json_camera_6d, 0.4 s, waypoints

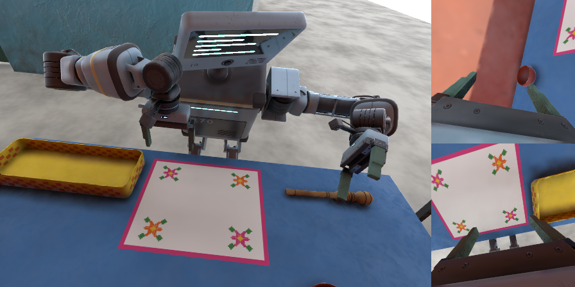R -129 1 632, -6 76 65, -99 -11 3, 110. L 310 91 493, -47 72 -51, -5 56 83, 110. Base. Camera 608, 6 -76 -65
{"right": {"position": [-0.129, 0.001, 0.632], "rotation": [-0.093, 0.645, -0.759, -0.994, -0.108, 0.029], "gripper": 0.110}, "left": {"position": [0.310, 0.091, 0.493], "rotation": [-0.879, -0.420, 0.226, -0.053, 0.557, 0.829], "gripper": 0.110}, "base": [0.000, 0.000, 0.000]}

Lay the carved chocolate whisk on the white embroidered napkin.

{"right": {"position": [-0.129, 0.001, 0.632], "rotation": [-0.093, 0.645, -0.759, -0.994, -0.108, 0.029], "gripper": 0.110}, "left": {"position": [0.312, 0.141, 0.554], "rotation": [-0.921, -0.387, 0.047, -0.020, 0.169, 0.985], "gripper": 0.110}, "base": [0.000, 0.000, 0.000]}
